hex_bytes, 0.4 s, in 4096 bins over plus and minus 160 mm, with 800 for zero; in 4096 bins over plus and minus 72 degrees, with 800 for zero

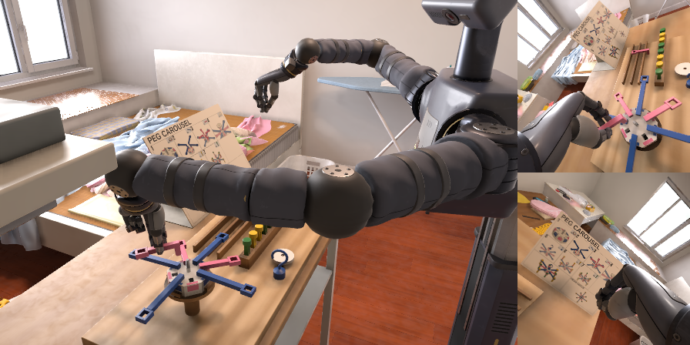R 15 339 1240, -13 99 4, -93 -14 35, 0, tips 14 39 123, 21 48 125, 4 50 125, -12 51 122, -28 53 109. L -196 450 654, 10 100 -2, 31 -5 -95, 7, tips 15 -35 124, 24 -58 125, 6 -58 125, -10 -43 56, -22 -42 50. Base. Camera 1486, 0 41 91, 100 0 0

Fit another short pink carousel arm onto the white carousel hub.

800800800800800800FFF80080080080080080080080080080080080080080080076F87D9617FC8057D6FFF800800800800800800800800800800800800800800800800800800
